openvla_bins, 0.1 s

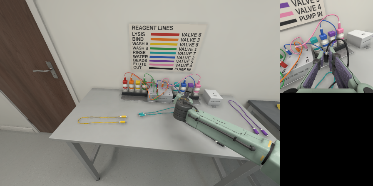R 276 15 668, 38 -25 89, 87 44 -24, 13. Base. Head 6 36. Camera 1365, 0 -81 -58

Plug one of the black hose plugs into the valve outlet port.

130 127 136 131 134 114 0 128 128 128 128 128
